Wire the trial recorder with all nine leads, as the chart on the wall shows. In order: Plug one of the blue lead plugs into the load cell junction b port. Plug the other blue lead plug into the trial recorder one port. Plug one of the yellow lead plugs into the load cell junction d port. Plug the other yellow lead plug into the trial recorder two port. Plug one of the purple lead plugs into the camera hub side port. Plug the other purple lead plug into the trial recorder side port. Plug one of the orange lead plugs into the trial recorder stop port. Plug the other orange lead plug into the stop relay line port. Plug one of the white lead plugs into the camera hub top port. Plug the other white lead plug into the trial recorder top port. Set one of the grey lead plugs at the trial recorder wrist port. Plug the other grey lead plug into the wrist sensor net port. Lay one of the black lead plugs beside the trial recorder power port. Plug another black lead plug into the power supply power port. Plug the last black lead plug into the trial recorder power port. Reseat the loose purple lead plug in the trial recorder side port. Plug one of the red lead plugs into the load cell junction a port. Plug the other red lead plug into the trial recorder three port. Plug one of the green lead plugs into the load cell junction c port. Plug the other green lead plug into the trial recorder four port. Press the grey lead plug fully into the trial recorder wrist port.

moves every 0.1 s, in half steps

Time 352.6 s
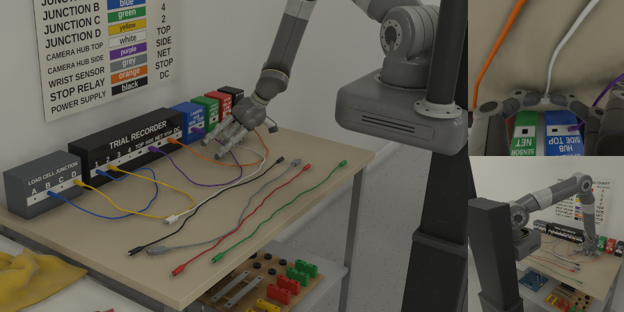C523 R501687714455587522446493416014t500479658i530624658m500516660r470625657e559537669

Rt500503500m500495500
Rt500504500m500495500
Rt500504500m500495500
Rt500501499m500497498
Rt500504497i500498502m500492494r500497503
Rt500507495i500494505m500487491r500493506
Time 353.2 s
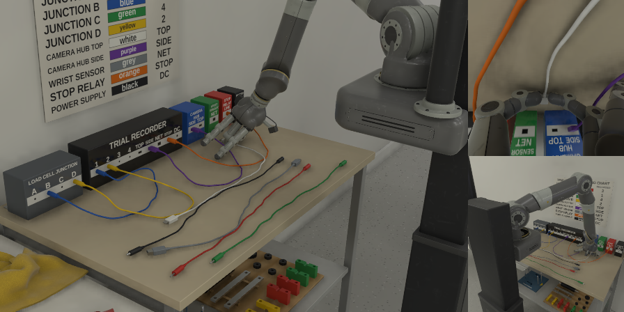C523 R501687714455587522446494416009t500481658i530624658m500513660r470624657e559537669

Rt500508495i500490508m500486491r500491508
R500500500t500510495i500491508m500485492r500492506
R501496502i500493506r500492506
R501492502i500492506r500493505
R500488503i500492506r500497502
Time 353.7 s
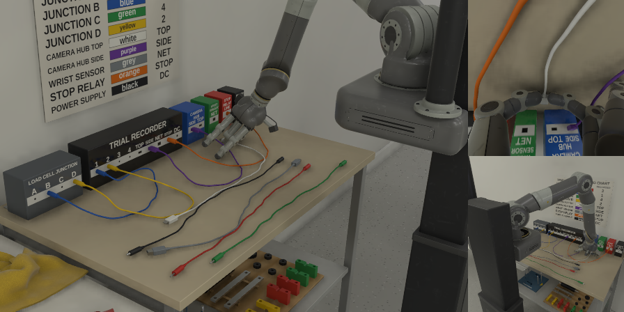C523 R501686714455587522446493416009t500480658i530619662m500513660r470608670e560536669

R498482501i500492506
R498478501i500492506
R497476500t500507496i500492505m500489494r500502499
R500478500t500505497i500492505m500493496
R500486500i500493504
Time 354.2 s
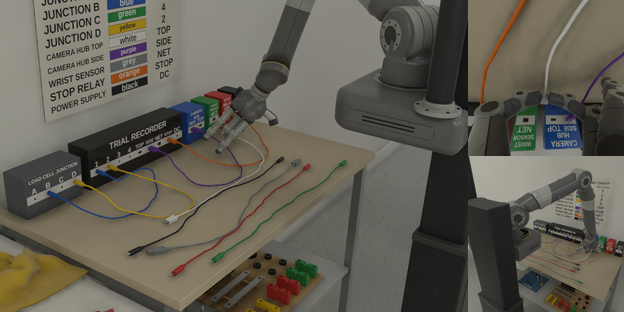C523 R501681714455587522447494416009t500480658i530607671m500513660r470606671e561531667

Ri500493504
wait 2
Ri500497501
hold
Ri500497501
Ri500496501
R500498500
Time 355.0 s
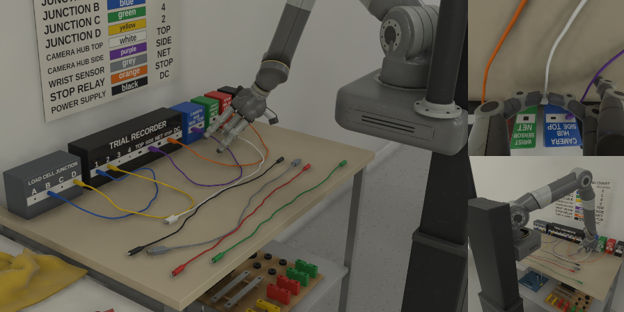C523 R501680714455587522447494416009t500480658i530596676m500513660r470607671e561531667

R500490500
R500476497
R495456488500502500500
R485448479502504499500
R460474484503506497500
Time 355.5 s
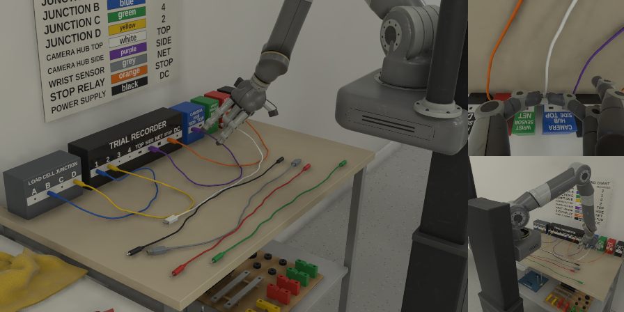C523 R500672712456587524445495416009t500480658i530594676m500513660r470607671e561524663

R441508496503506497500t500506497m500492496
R443524510t500507496m500490495
R460522518502502499500m500489494
R476514515t500508495m500487493
R484508509t500509495m500486492
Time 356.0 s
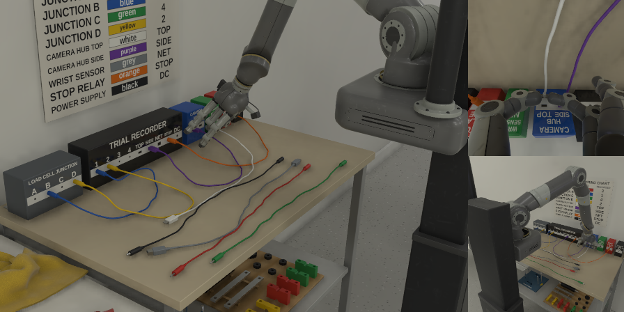C523 R488675714458587526443497418009t500480658i530594676m500513660r470608671e552529662

R491506505t500508495m500487493
Rt500506497i500500501m500492496
R501498502t500505497m500493496
R500498500
hold
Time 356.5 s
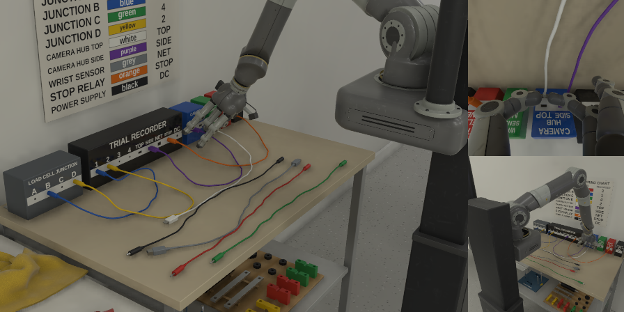C523 R486676714458587526443497418009t500480658i530594677m500513660r470608671e552531662

hold
hold
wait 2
R494500505
R488498510497500500500
R489498509
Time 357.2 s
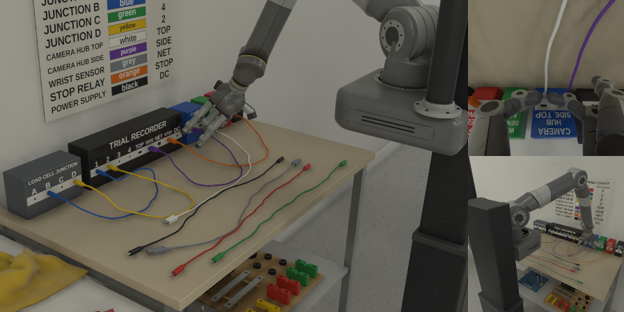C523 R485676715458587526443496418009t500480658i530594677m500513660r470608671e554532664

R495500507i500500499m500492496
R494502502m500493496
R494500502
R493500504500496500500m500492496
R491500505501492502500t500506497i500501500m500491495
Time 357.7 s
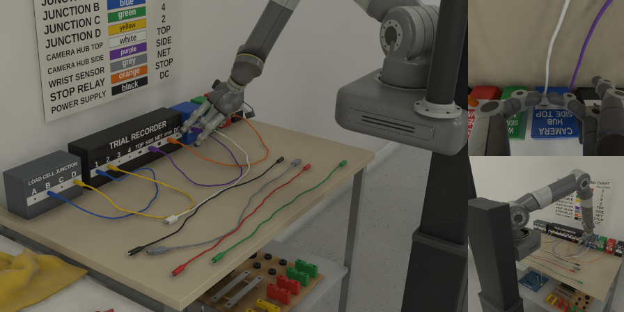C523 R484676717458587525443496418009t500480658i530594676m500513660r470608671e558534667

R494500505t500507496m500489494
R494498502t500508496m500488494
R494498502500498500500t500509495m500486492
Rm500485492
hold
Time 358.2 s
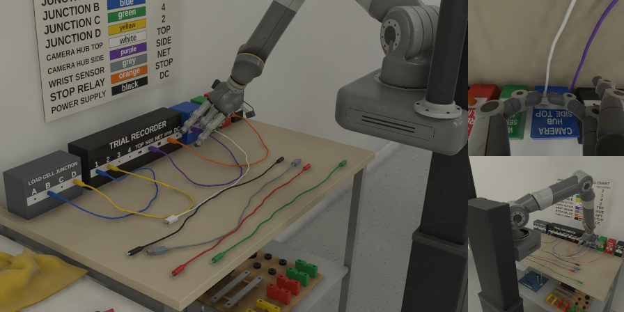C523 R484676717457587524446496416009t500481658i530595676m500513660r470608671e561536669

Rt500511494m500482490r500501499
R493500504500496500500t500516491i500501500m500476485
R490498506500494500500t500516490m500475483r500500499
R485496507501494502500t500517490i500499500m500474483r500497502
R482496507i500499500r500494503
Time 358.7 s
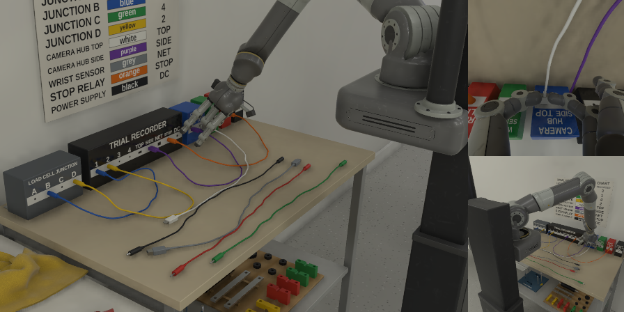C523 R483676718457587523448496415009t500481658i530595676m500513661r470607670e565538671

R480498507r500493504
R479498510498498501500r500496502
R484498509r500496502
R479496510501498502500
R479498510
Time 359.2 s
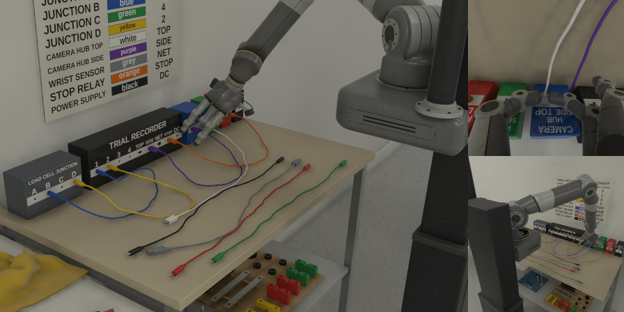C523 R482676718457587522449496414009t500481658i530595676m500513661r470601674e568540673

hold
Rr500497501
hold
hold
R491500505r500495502
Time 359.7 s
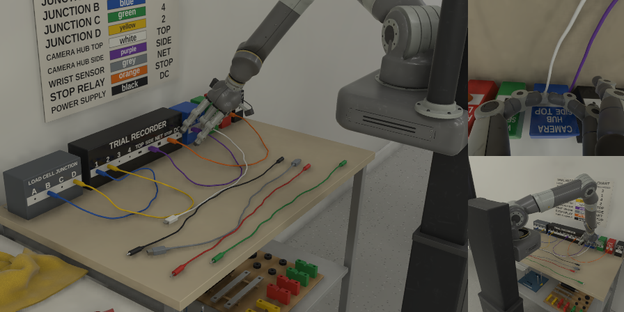C523 R482676718456587522449496414009t500481658i530595676m500513661r470599674e568540673

R500502500
R503502497
hold
Rt500515491i500499500m500476484
Rt500512493i500498501m500481487r500497502
